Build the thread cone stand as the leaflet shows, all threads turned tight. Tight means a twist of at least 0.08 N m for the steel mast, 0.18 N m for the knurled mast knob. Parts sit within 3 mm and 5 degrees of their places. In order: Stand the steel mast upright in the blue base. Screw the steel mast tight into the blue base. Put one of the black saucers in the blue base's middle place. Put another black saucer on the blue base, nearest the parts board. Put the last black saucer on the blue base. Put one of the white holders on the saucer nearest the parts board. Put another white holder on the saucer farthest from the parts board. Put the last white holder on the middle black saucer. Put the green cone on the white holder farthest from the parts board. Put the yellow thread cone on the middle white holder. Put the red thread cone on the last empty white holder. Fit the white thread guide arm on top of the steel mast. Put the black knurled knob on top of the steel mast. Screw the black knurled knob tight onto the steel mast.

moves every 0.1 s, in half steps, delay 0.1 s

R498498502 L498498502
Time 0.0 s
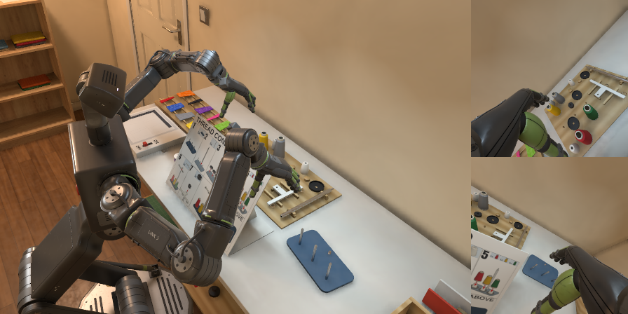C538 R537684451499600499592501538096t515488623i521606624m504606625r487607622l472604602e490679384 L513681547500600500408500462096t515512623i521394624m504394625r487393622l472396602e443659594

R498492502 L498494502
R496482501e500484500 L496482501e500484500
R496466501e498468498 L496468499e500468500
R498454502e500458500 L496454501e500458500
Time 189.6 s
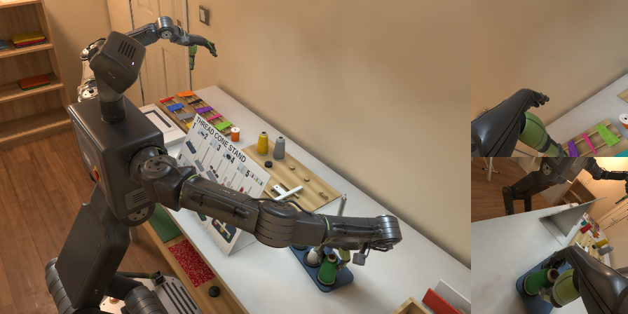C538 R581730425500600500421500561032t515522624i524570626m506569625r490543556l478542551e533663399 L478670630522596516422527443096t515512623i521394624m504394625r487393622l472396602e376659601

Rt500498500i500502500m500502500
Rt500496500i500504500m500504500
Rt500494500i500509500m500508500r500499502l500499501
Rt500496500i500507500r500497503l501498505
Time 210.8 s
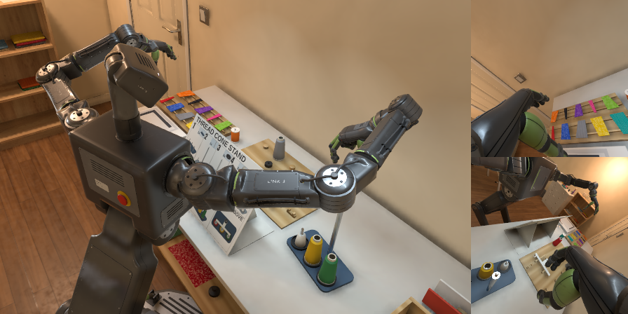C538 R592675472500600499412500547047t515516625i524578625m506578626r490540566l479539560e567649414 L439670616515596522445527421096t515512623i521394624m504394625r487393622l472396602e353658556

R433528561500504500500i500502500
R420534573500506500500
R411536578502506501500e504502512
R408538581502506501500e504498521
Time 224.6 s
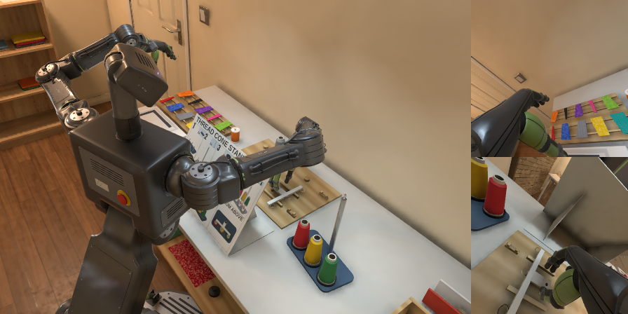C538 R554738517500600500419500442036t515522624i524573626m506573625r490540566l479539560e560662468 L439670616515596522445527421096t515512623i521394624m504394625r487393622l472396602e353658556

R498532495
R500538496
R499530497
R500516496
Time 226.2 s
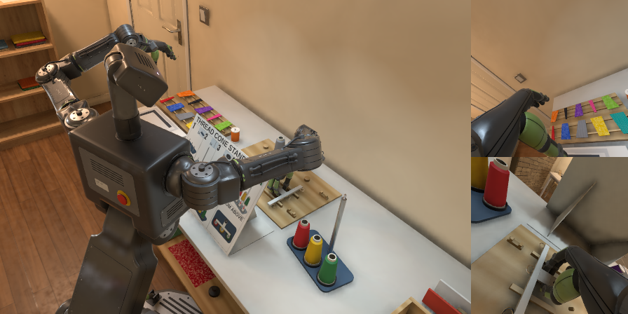C538 R554746517500600500419500442020t515528624i524563625m507564625r490540566l479539559e559667469 L439670617515596522445527421096t515512623i521394624m504394625r487393622l472396602e353658556

Rr500500497
Rr500500497l501501497
Rt502517495r500500497
Rr500500497l501501498
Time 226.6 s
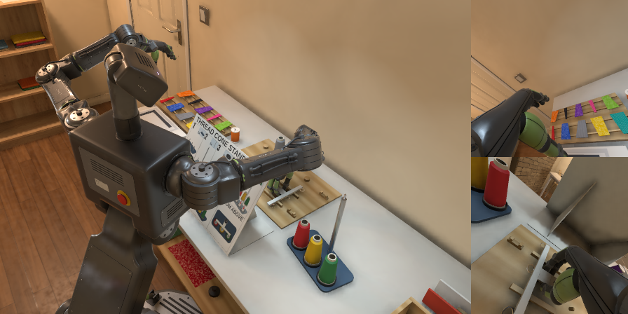C538 R554746517500600500419500442019t515529624i523563625m506564625r490540562l479539556e559667469 L439670617515596522445527421096t515512623i521394624m504394625r487393622l472396602e353658556

Rr500500497l500500498
R499494497
R499468497r500501497l500500498
R501438498e503464493
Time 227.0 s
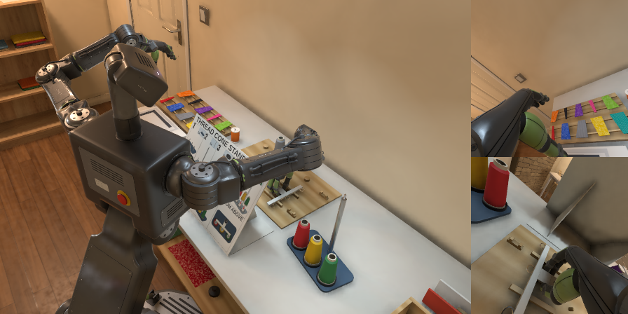C538 R554745517500600500419500442019t515529624i523563625m506563625r490540559l479540553e560667469 L439670617515596522445527421096t515512623i521394624m504394625r487393622l472396602e353658556

R501412498e504450491
R500400496r499501499l500501499e504450491
R500396496e501450492
R501394498e498452490
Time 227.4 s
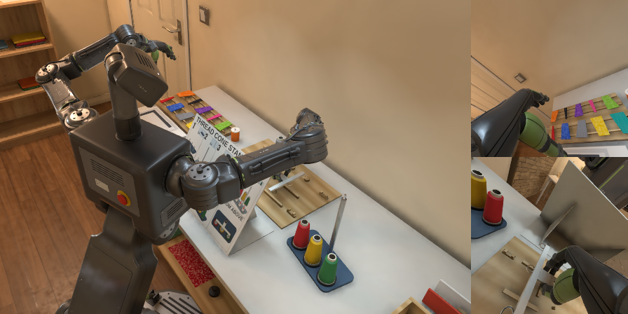C538 R554726517500600500419500442019t515529624i523563625m506563625r490541557l479541551e561657466 L439670617515596522445527421096t515512623i521394624m504394625r487393622l472396602e353658556

R501394498r500502499l500501499e494452493
R501396498
R499396497
R499396497e486458503
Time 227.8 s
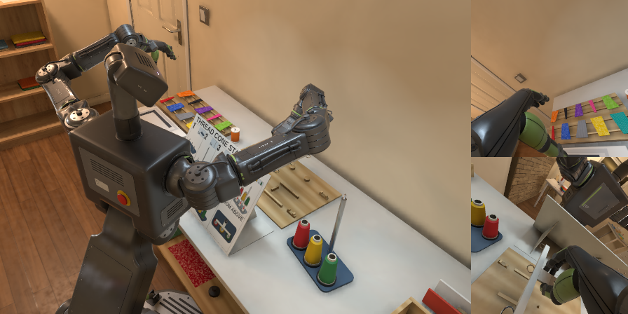C538 R554703517500600500419500442019t515529624i523563625m506563625r490543556l478542551e560646463 L439670617515596522445527421096t515512623i521394624m504394625r487393622l472396602e353658556

R499396497e482456506
R499402497e476448512
R499418497498500499500e463436515
R501438498e456432518
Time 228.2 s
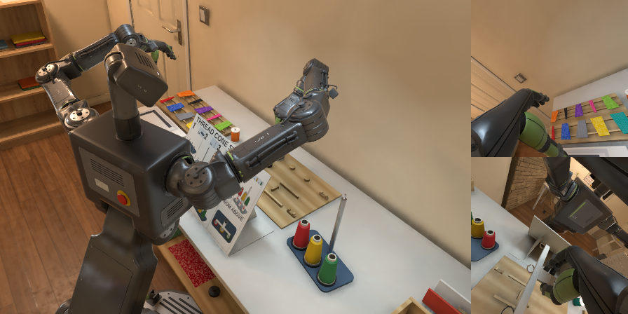C538 R554682517500600500418500442019t515529624i523563625m506563625r490543556l478542550e557636463 L439670617515596522445527421096t515512623i521394624m504394625r487393622l472396602e353658556

R502464496e469458513
Re487486505
R502500496
hold
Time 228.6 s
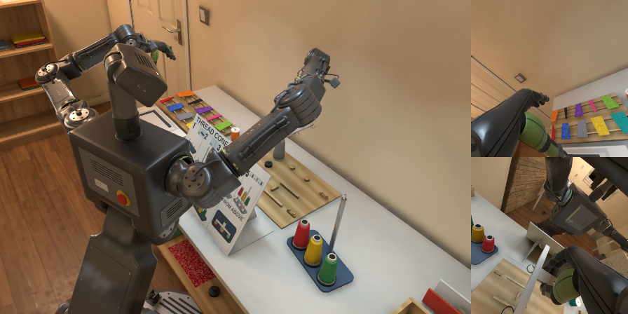C538 R554676517500600499418500442019t515529624i523563625m506563625r490543556l478542550e551626465 L439670617515596522445527421096t515512623i521394624m504394625r487393622l472396602e353658556

hold
hold
B500499497
B500496490
B501491480
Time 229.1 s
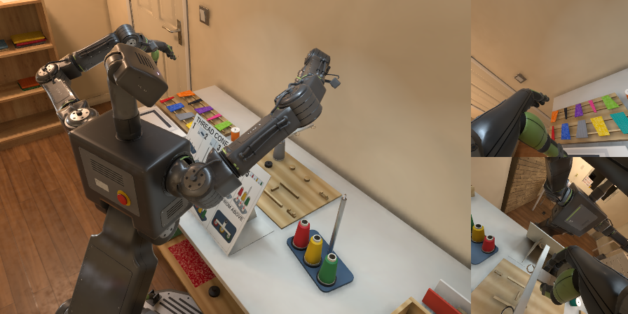C538 R554676517500600499418500442019t515529624i523563625m506563625r490543556l478542550e551626465 L439670617515596522445527421096t515512623i521394624m504394625r487393622l472396602e354658556

B501486469
B501482459
B501478449
B502475441
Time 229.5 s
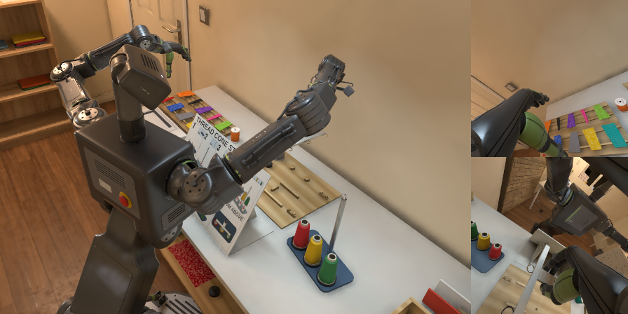C538 R564676504500600499414500450019t515529624i523563625m506563625r490543556l478542550e556626452 L458671613517596520438527426096t515512623i521394624m504394625r487393622l472396602e368658560

B501472434
B501469429
B501467425
B501466422
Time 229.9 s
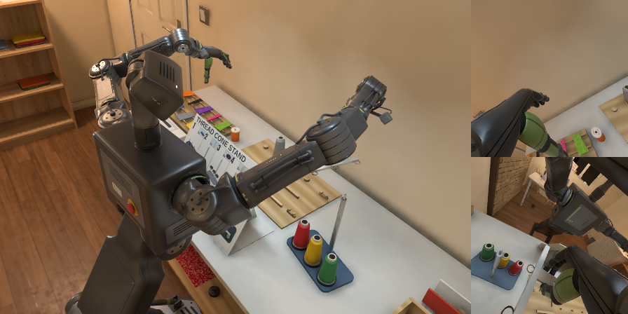C538 R582676472500600499405500467019t515529624i523563625m506563625r490543556l478542550e564626422 L499671600521596516425527439096t515512623i521394624m504394625r487393622l472396602e400658565

B501466421
B501466421
B501467422
B501468425
